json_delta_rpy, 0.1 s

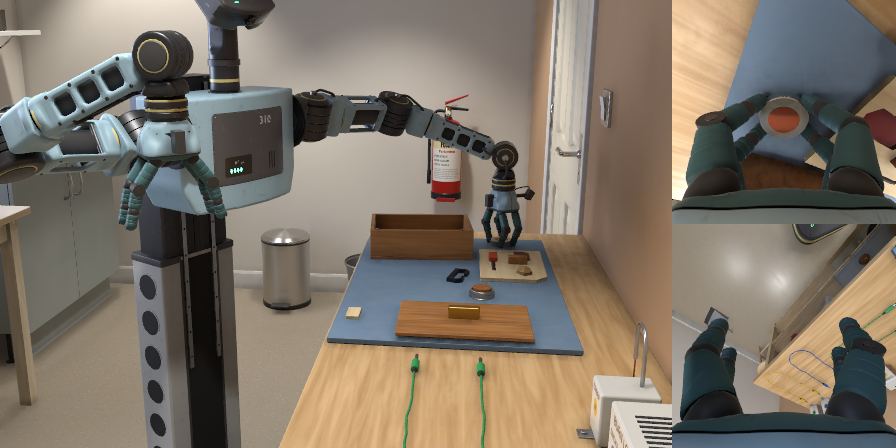R 364 -404 1134, 0 0 -100, 36 93 0, 112, tips 19 -66 131, 19 66 131, -19 66 131, -19 -66 131. L 348 670 849, 0 0 -100, 86 -52 0, 33, tips 19 24 130, 19 -25 131, -19 -26 130, -19 26 130. Base. Camera 1220 -1093 1393, -61 75 -25, 78 63 -1

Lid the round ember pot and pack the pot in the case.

{"left": {"position": {"x": 1.5, "y": -4.8, "z": 12.0}, "grip": 0.16, "ring": {"ring_x": 0.0, "ring_y": -1.0, "ring_z": 0.0}}}
